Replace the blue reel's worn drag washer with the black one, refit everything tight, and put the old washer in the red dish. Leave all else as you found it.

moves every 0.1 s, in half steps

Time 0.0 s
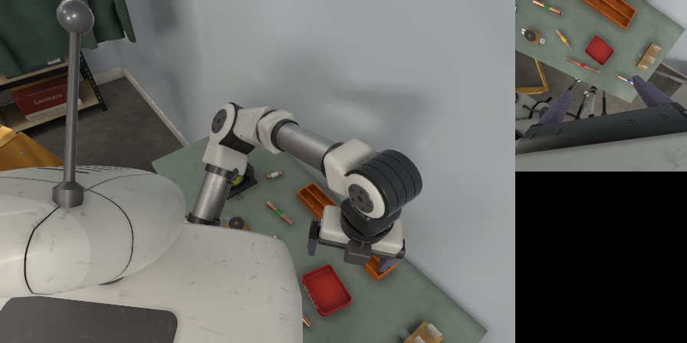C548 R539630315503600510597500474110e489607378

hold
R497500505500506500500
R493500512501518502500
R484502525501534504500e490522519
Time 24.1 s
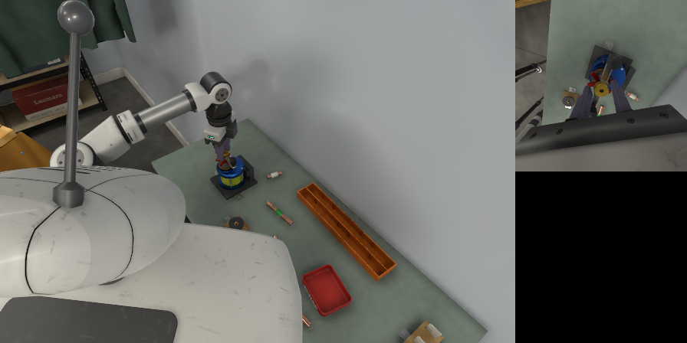C548 R474671423500600500546500589035e402626369

R502500499500612500500
R501500502498612501500
R500500500499612502500e500514506
R500500500501610502500e501504502
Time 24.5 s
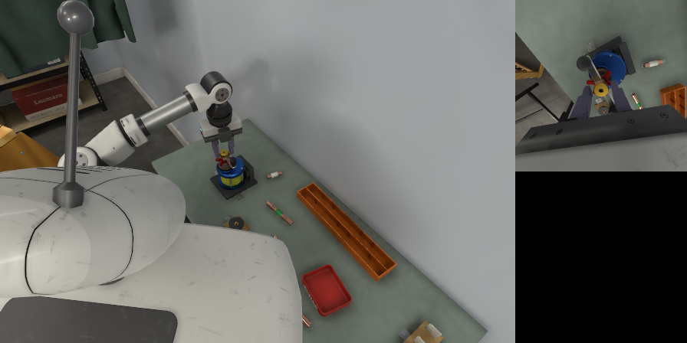C548 R474671423500600500596500527035e402631372

R500500500500610500500
R500500500500612500500e500500500
R500500500500612500500
R500500500500612500500e499492496
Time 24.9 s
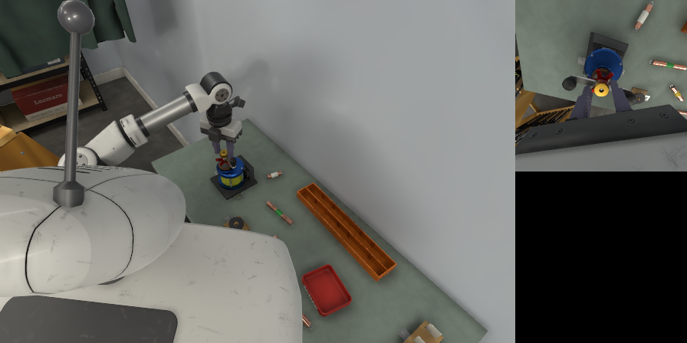C548 R474671423500600500585500448035e402633372

R500502500498612501500e502496499
R500500500499612502500e502496499
R500500500500612500500e502496499
R500498500500612500500
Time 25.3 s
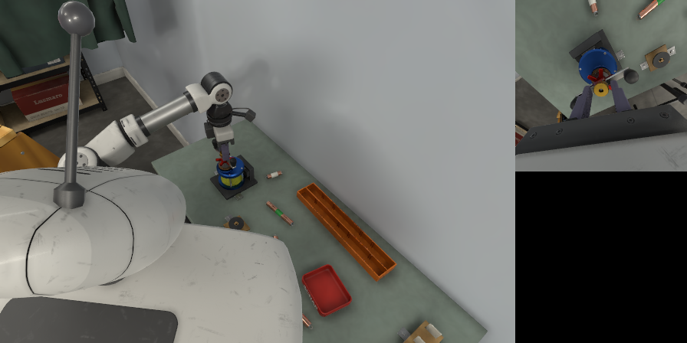C548 R475671423500600500520500402035e402632372

R500500500500612500500e500500500
R500502500500612500500e500500500
R500500500501610502500e500498500
R500500500499610502500e502494499
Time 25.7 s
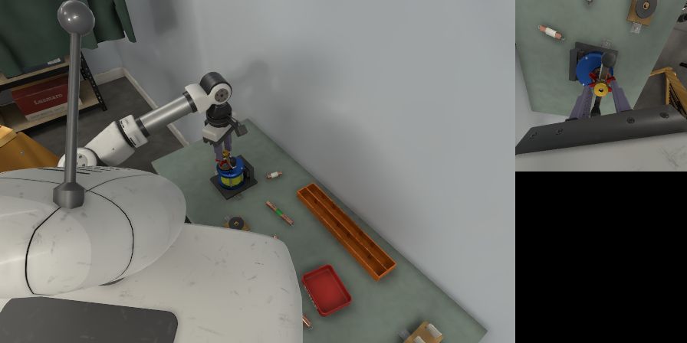C548 R474671423500600500442500419035e402632372

R500500500498612501500
R500500500500612500500e500502500
R500500500500612500500e500500500
R500498500501612502500e502494499
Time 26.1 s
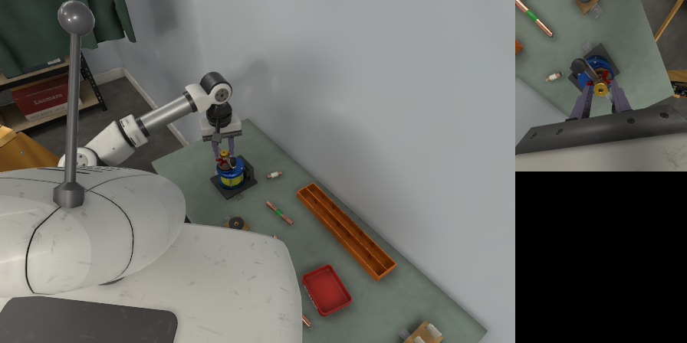C548 R474671423500600500401500488035e402632372

R500500500500612500500e502494499
R500500500500592500465
R500500500500554500500
R500500500500524500500
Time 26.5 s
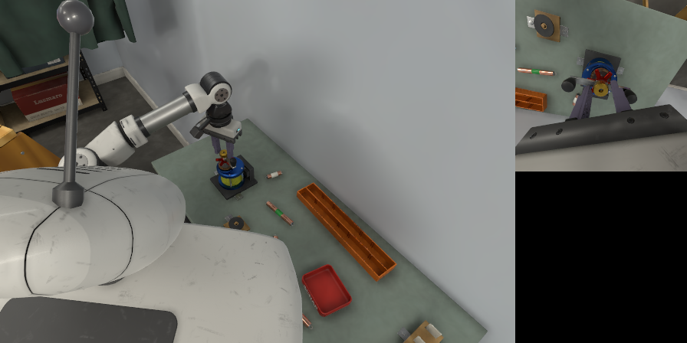C548 R474671423500600500413500549035e402633372

hold
hold
hold
hold
R500500500500454500500
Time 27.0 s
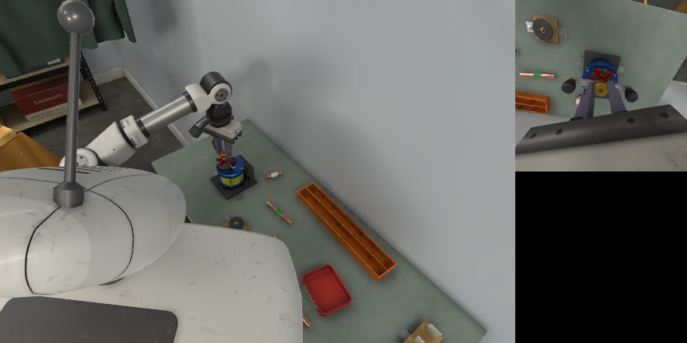C548 R475671423501600500415500552024e402633372

R500500500500408500500
R500500500500388500500
R500500500500388500500e504458483
R500500500500388500500
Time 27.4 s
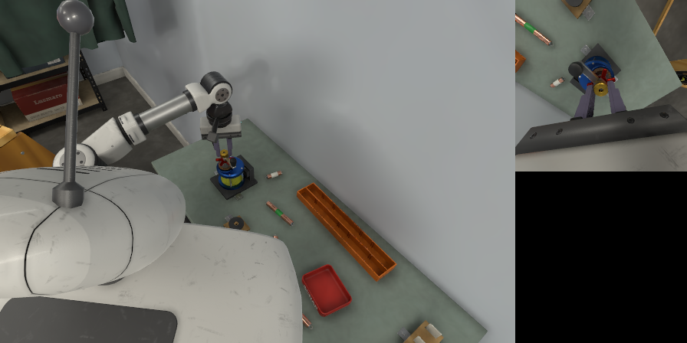C548 R474671423500600500402500481024e402626370

R500500500500386500500e502484493
R500500500500386500500
R500500500500388500500e500500500
R500500500502386499500e498502501
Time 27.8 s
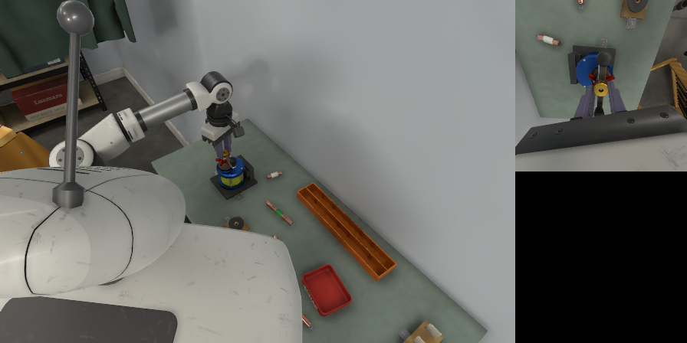C548 R474671423500600500448500414024e403623369

R500500500502386499500e498504501
R500500500502386499500e499500498
R500500500502388499500e498504501
R500500500502388499500e498500499
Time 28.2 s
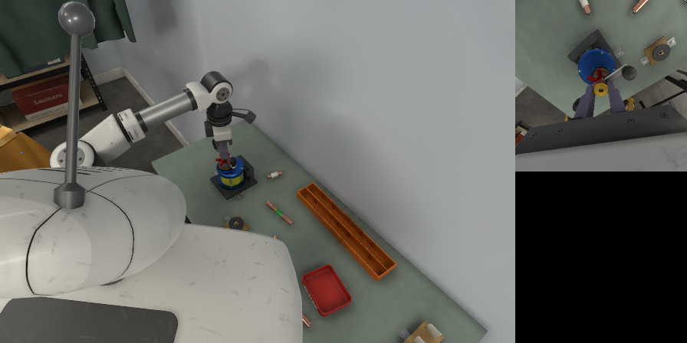C548 R474671423500600499529499404024e403624369

R500500500502386499500e498504501
R500500500502386499500e498502499
R500500500502388499500e501492496
R500500500502388499500e499496498
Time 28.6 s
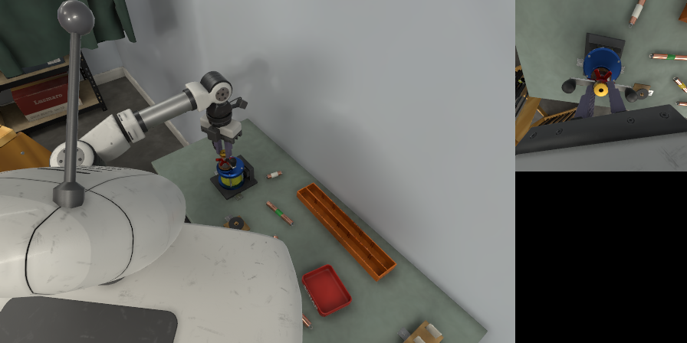C548 R474671423500600499590499457024e403624369

R500500500502386499500e499496498
R500500500502386499500e501502502
R500500500502386499500e502498499
R500500500500386500500e501504502
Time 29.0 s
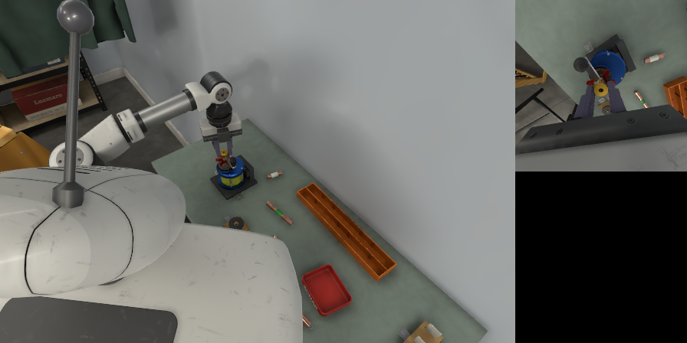C548 R474671423500600500593500538024e402623368

R500500500500388500500
R500500500500388500500e500500500
R500500500500386500500e500498500
R500500500500386500500e500500500
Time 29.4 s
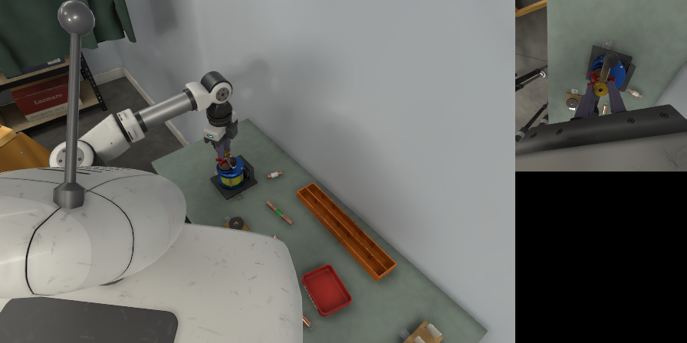C548 R475671423500600500534500594024e403623368

R500500500502394499500e499498498
R500500500500434500500
R500500500500474500500
hold
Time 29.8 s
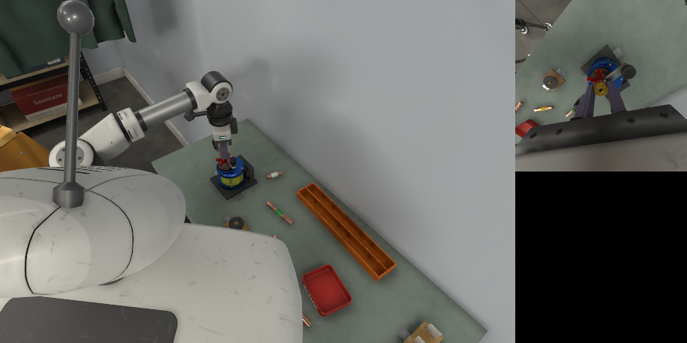C548 R475671423500600500484500599024e403622368

hold
R500500500500502500511
hold
hold
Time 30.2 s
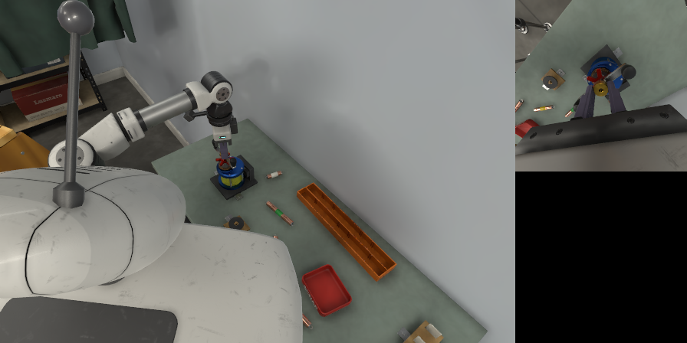C548 R475671423500600500484500599030e403622368

hold
R500500500500508500500
R500500500500546500500
R500500500500586500500
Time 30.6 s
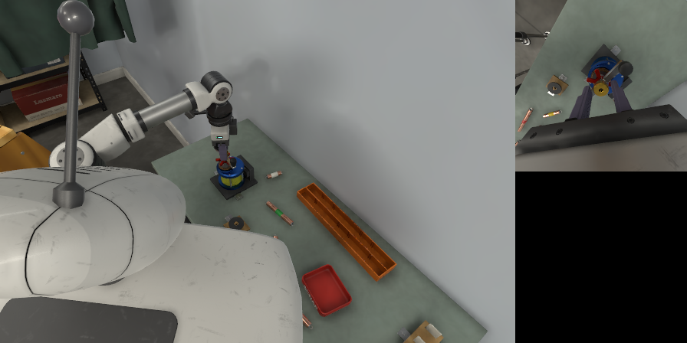C548 R474670423500600500507500600035e403623369

R500502500500606500500e496540517
R500500500501610502500
R500500500501612502500
R500500500500612500500e498518507
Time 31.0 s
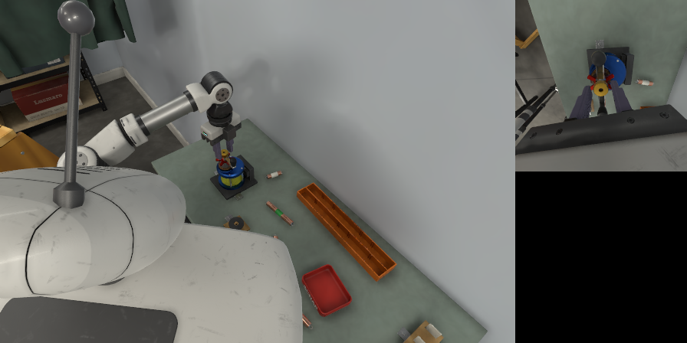C548 R475671423500600500577500563035e402631372

R500502500500612500500e499508502
R500500500500612500500e501504502
R500500500500612500500e501494498
R501500502500612500500
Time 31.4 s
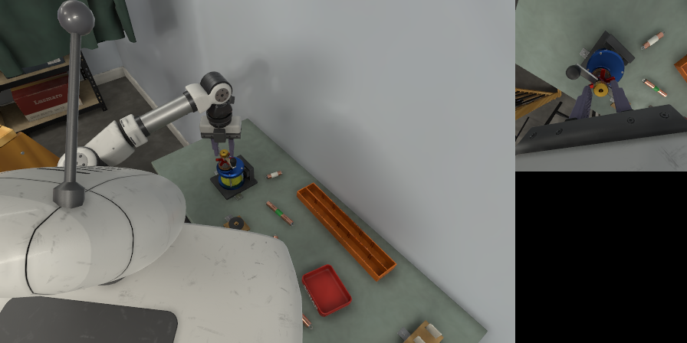C548 R475671423500600500599500486035e402632372

R500500500501612502500e500500500
R500500500499610502500e500498500
R500498500498610501500e501502502
R500500500498612501500e499496498
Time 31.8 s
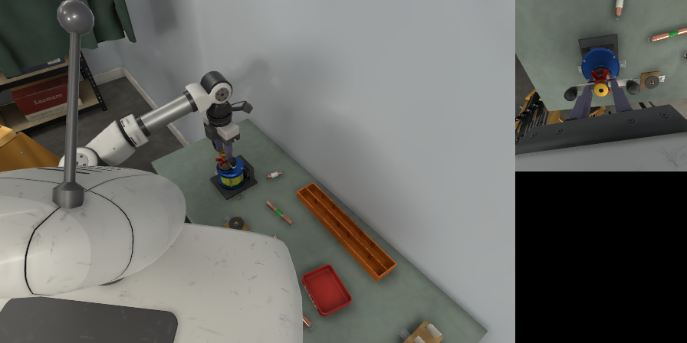C548 R475671423500600500558500418035e402632372

R500500500500612500500
R500500500500612500500e500500500
R500502500500612500500e502496499
R500500500501612502500e500500500
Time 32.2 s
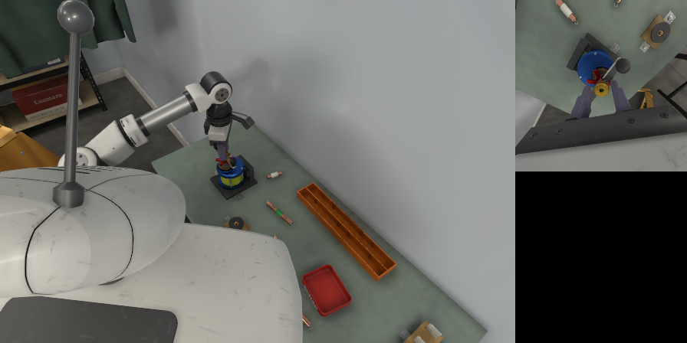C548 R475671423500600500479500402035e402632372

R500500500500612500500e502496499
R500500500498612501500
R500500500498610501500e499496498
R500500500500612500500e499496498
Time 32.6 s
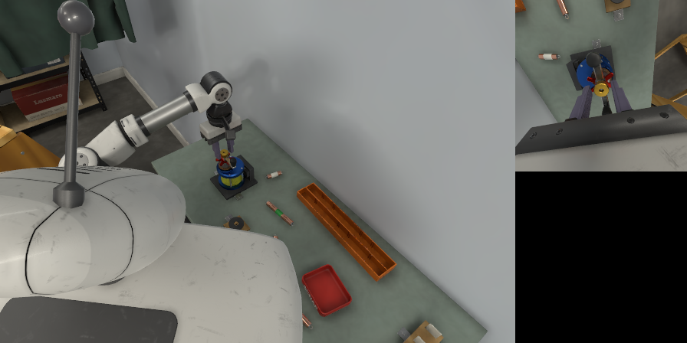C548 R475671423500600499414500449035e402632372

R500498500501612502500e501504502
R500500500501612502500e500500500
R500500500500612500500
R500500500500604500465
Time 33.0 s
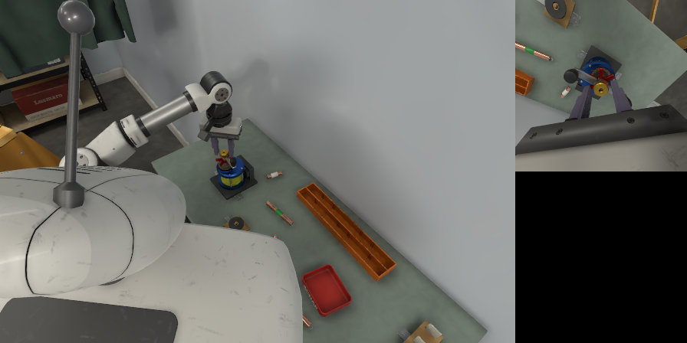C548 R475670423500600500404500528035e402633372

R500502500498574501500
R500502500501538502500
R500498500500514500500
R500498500500504500500
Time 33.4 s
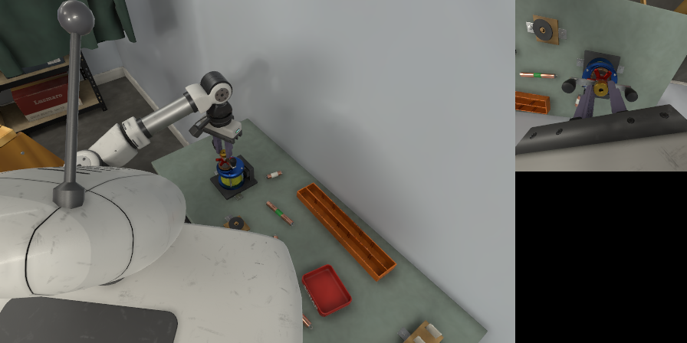C548 R475671423500600500415500552025e402636374

hold
hold
hold
hold
R500500500500454500500e500478492
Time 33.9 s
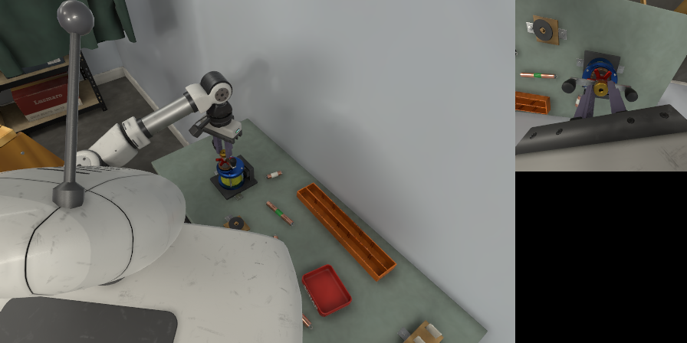C548 R475671423500600500413500550025e402636374

R500500500500408500500
R500500500500388500500
R500500500500388500500
R500498500502388499500
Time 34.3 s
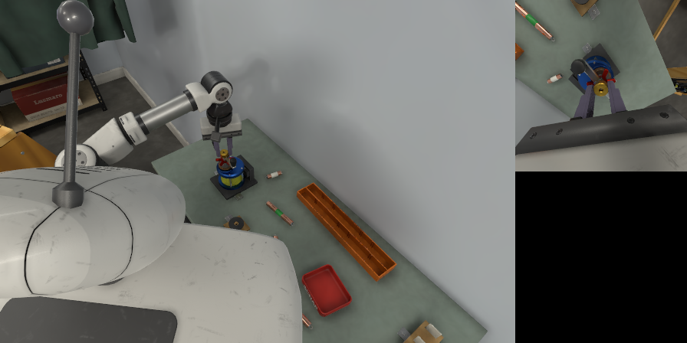C548 R474671423500600500404500471025e402629371

R500498500502386499500
R500498500500386500500
R500498500501388498500e500488494
R500498500502388499500e499498498
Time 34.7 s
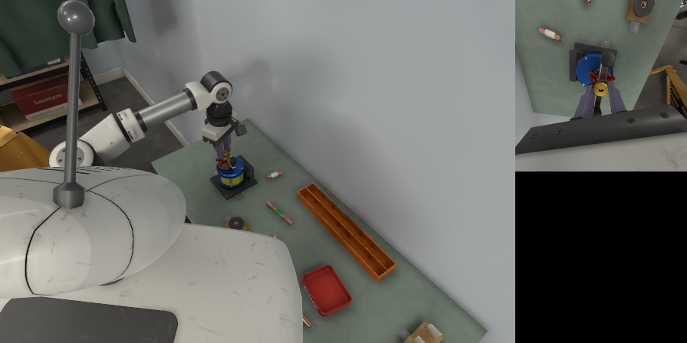C548 R474670423500600500457500410025e403623368

R500498500502388499500e499506502
R502498499501388498500e500500500
R502496499501386498500e498504501
R500496500502386499500e499498498
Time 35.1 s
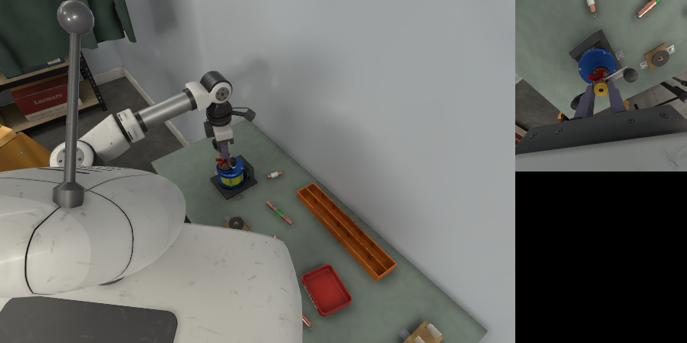C548 R474670423500600499538499407025e403624369

R500496500502388499500e500502500
R500496500502388499500
R501496502502388499500e500498500
R501496502502386499500e500496500
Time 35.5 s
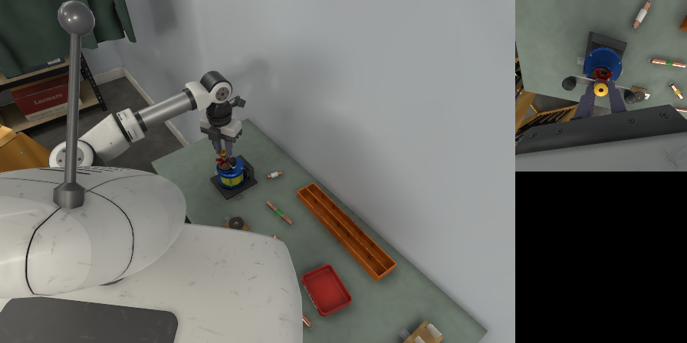C548 R474670423500600499594500465025e403623368

R501496502502386499500e499504502
R500498500502388499500e502498499
R500502500500396500500e501508504
R500500500500432500500e500512506
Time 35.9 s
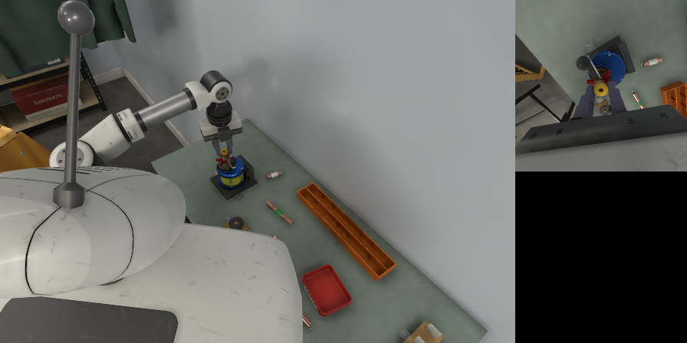C548 R475670423500600500591500540025e403624369

R500500500
hold
hold
R500488500
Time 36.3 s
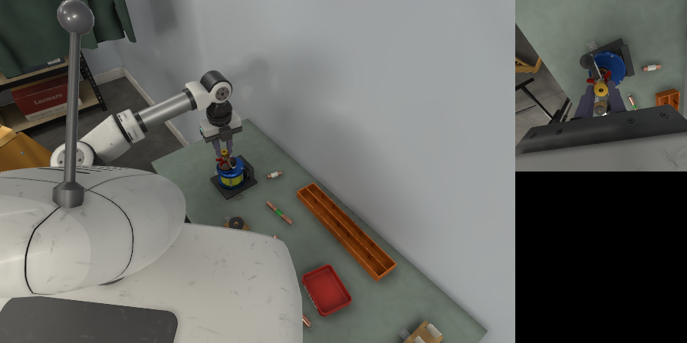C548 R474670423500600500590500544025e402625369

R499476498500504500500
R497472497500522500500
R492476494500542500500
R487484491498554501500
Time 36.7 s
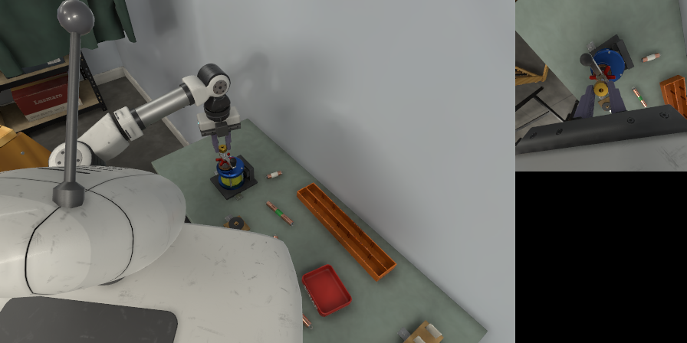C548 R473664422500600500597500525025e402624369

R482492486499560502500
R479500483500562500500
R477510481500562500500
R474518480500562500500e475520482
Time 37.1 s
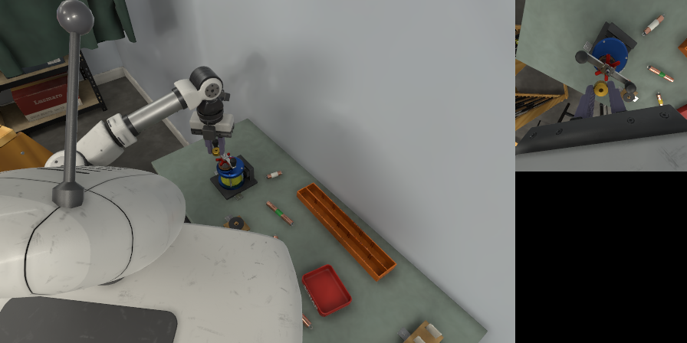C548 R469665418500600500598500479025e398629367

R474524480498564501500e476510477
R474528480498564501500e474518478
R474532478500562500500e473514474
R472538478500562500500e471510468
